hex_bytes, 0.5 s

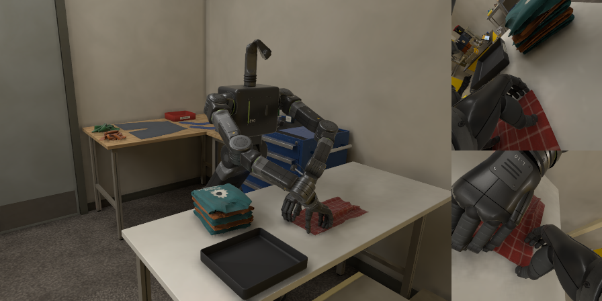R 363 666 1186, 4 100 2, 80 -4 59, 58, tips 15 10 125, 21 83 126, 4 83 126, -13 84 121, -27 85 109. L 290 667 1284, 0 100 0, 80 0 59, 54, tips 15 -12 124, 21 -81 125, 4 -81 125, -13 -81 122, -27 -84 110. Base. Camera 1482, 0 29 96, 100 -2 0

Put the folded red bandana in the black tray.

7FB83D80D811814803CAF81391D7CD7FF74C7E980177C7E880078E8008007968007FE83F805800800800D398156C07B67F38BA7E580D8657F280083C801800840801800800800
